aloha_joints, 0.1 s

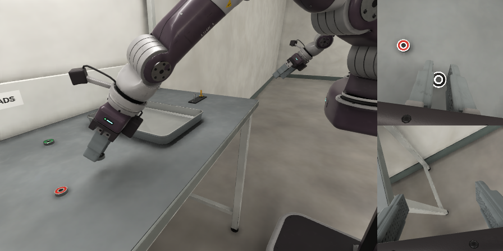R joints 30 -6 36 134 -49 -31 -149, 386 -278 99, 68 5 -73, -9 -98 -15, 94. L joints 51 56 -3 78 37 17 131, 495 654 59, 50 32 -80, 56 -83 1, 21. Torso joints 662. Camera 115 825 269, 57 -73 -39, -79 -61 -1
[0.882, 0.985, -0.056, 1.355, 0.652, 0.302, 2.281, 0.23, 0.532, -0.102, 0.627, 2.338, -0.861, -0.542, -2.603, 1.00, 0.662]

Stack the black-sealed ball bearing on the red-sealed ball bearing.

[0.937, 1.100, -0.102, 1.216, 0.506, 0.341, 2.450, 0.00, 0.531, -0.103, 0.628, 2.338, -0.858, -0.541, -2.604, 1.00, 0.662]
